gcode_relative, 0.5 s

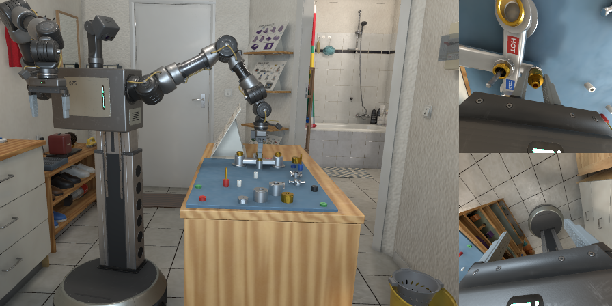R 453 60 1144, 0 0 -100, 0 -100 0, 110. L -63 732 937, 0 -1 -100, 99 16 0, 28. Base. Camera 1558 907 1292, -96 -19 -21, -20 98 3

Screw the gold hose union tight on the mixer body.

T2 G91 G1 X0.2 Y-0.4 Z-0.4 A0.2 B0.2 C-59.6 S0.3
